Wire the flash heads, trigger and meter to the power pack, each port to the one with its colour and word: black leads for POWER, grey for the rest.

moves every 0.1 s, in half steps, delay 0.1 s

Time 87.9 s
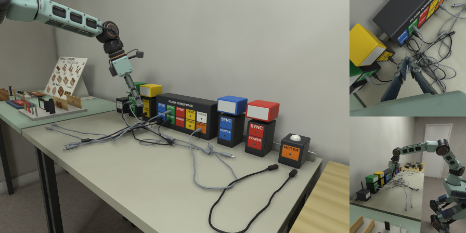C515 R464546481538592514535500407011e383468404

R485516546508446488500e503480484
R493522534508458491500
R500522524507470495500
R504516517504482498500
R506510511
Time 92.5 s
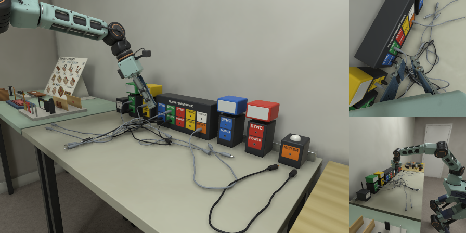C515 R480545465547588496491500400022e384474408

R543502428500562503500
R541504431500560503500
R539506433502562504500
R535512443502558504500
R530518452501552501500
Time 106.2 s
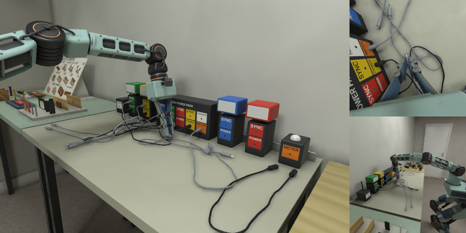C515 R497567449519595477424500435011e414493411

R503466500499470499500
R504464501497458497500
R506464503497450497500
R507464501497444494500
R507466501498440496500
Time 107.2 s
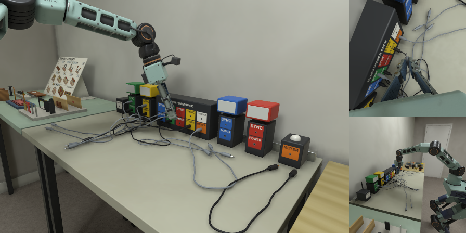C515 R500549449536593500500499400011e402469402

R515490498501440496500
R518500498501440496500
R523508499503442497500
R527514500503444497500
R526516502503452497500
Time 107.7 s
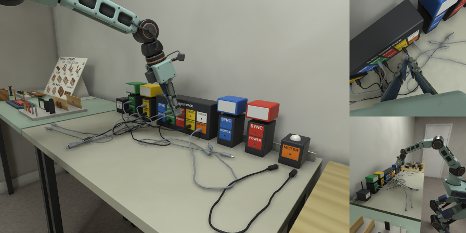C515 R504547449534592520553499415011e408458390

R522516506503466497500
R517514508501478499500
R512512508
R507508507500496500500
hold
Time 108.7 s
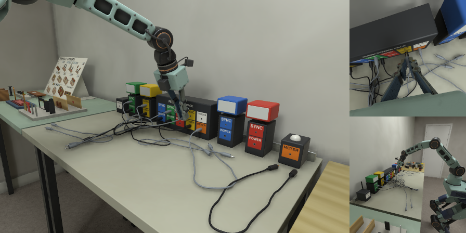C515 R510552451528591531575499434011e419460386

R509500511
R512500511
R511498512501500499500
R511500512
R511500512
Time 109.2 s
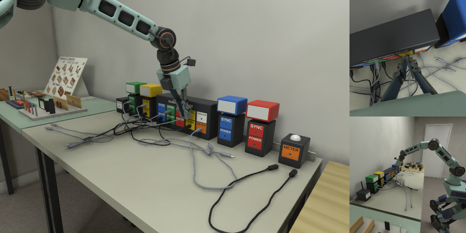C515 R512552454528591531575499434011e420462388

R513498515
R513498515
R515498519
hold
hold
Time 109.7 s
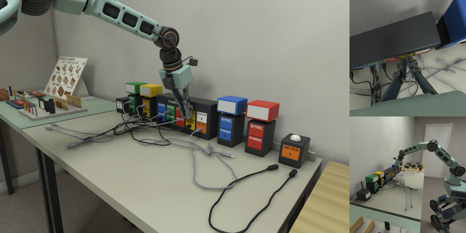C515 R513551455527592530575499433011e423465389

R506500508
R503500503
R500500500
R499500499
R497500497
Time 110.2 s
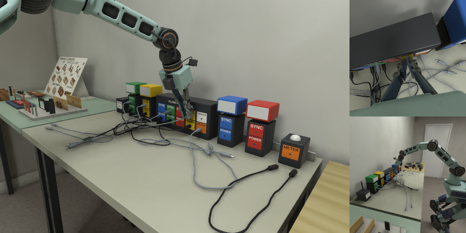C515 R513552455529591531575499433011e422464389

hold
hold
R499498499499500501511
hold
hold
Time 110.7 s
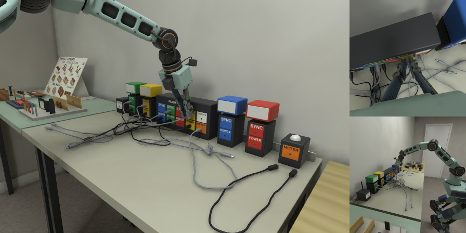C515 R513551455529591531575499433016e422464388

hold
R499500499
R497496497
R495490493
R498482485
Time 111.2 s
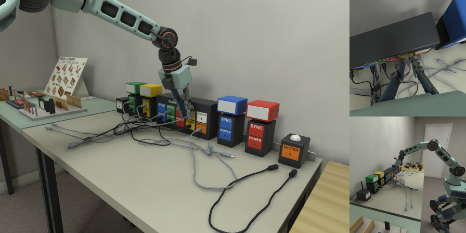C515 R513551455529591531575499433022e421463388

R503476473501502499500
R518480459e499484486
R536486449500504500500
R555500439499506501500
R567508432500506500500
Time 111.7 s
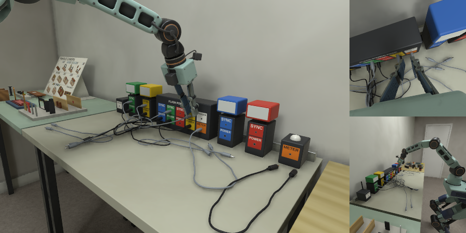C515 R518546445530590531573499432022e421459384

R570514429500506500500
R573514428500508500500
R572512430500508500500
R571512427500506500500
R571512427500506500500
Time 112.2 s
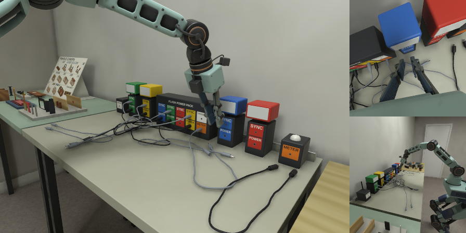C515 R537550425531591528569499427022e433463378

R570514431500506500500
R572514430501506499500e547534478
R570514429500506500500
R571514427500508500500
R572514430500508500500
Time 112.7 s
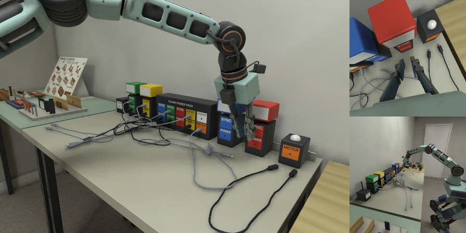C515 R556553406532591527564500423022e447472371

R562516437500506497500
R549516452500504497500
R534514469501504499500
R520512481
R510506492
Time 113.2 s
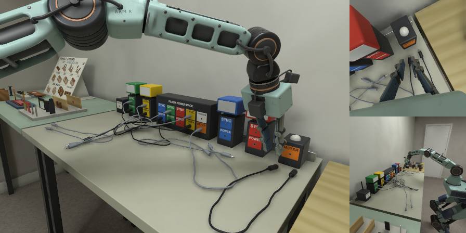C515 R569557392534591525561500420022e459483363

hold
R500500500
hold
hold
R500502500500506500500
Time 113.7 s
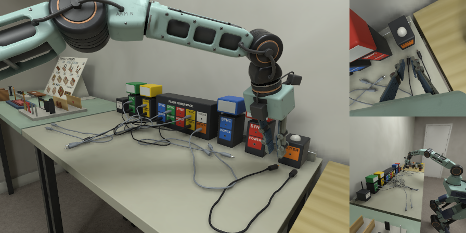C515 R570558392534591525561500420022e459484362

R499504501500512500500
R497510503500520500500
R497518506500524500500
R497528503499522501500
R499534501497514500500
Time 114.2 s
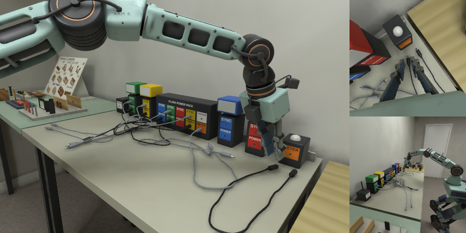C515 R569561392537590520548500412022e457483366

R500538500499508499500
R499534501
R500524500
R500514500
hold
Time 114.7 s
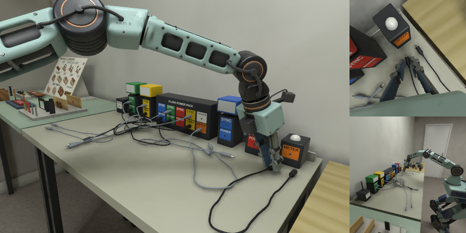C515 R569569393539591517543499410022e457486369

hold
hold
R500500500500500500478
hold
hold
hold
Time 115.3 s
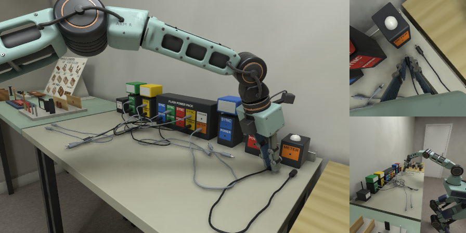C515 R569569393539591517543499410013e457486369

hold
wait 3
R500496500
R500490500
R497476503
R492460506500498500500
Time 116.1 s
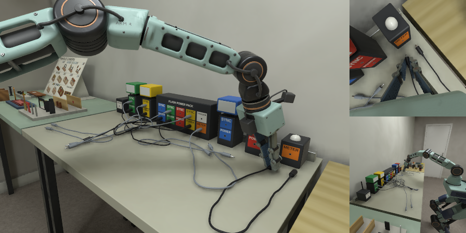C515 R569568393539591517543499410013e457486369

R481448515500494500500
R467444527500492500500
R454454542499492501500
R442468555499492501500e453458531
R432480563500490500500e448458534
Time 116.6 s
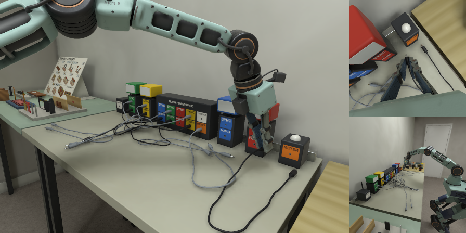C515 R562556399538590519548499412013e451476370

R427486566500490500500
R427486566499490501500
R428488567500490503500
R427488566501490501500
R427488566500490500500
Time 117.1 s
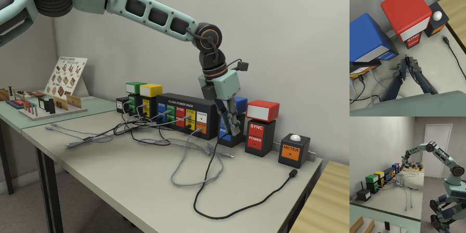C515 R544552416536590523555499417013e436466378

R425488567499490501500
R427490569499490501500
R427490566501490501500e453484519
R427488566500490500500
R427488566499488501500
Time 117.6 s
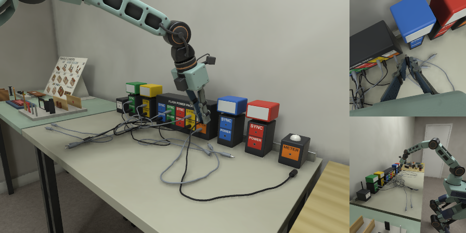C515 R524548435534590526563499422013e423459383

R430488566499488501500
R432496563501490501500
R438512557501490501500
R450532549500490500500
R462550539500490500500
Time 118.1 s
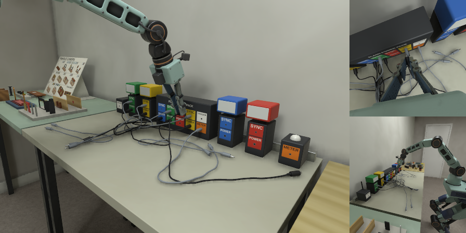C515 R505547452531591529570499429013e413457386

R477558531501492501500
R490554523501494501500
R499538516
R506520511
R505508507
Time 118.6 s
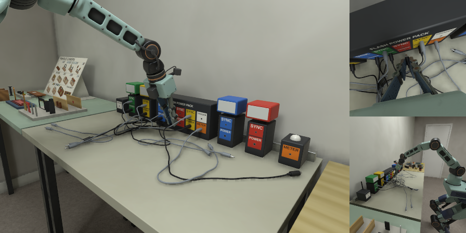C515 R500560460528591531575499433013e414462391

hold
hold
R500500500
hold
R503500503501500499500
R506500508504500496500
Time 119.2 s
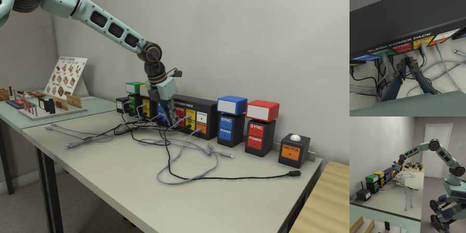C515 R501562461529591531575500433013e415463392

R509500511505500494500
R511500512
R511500512
R511500512
R513498515
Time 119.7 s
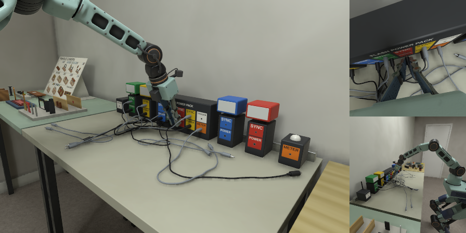C515 R503562463531589533575499433013e416464392

R516498518
R516498518
R516498518
R513498515
R508500510
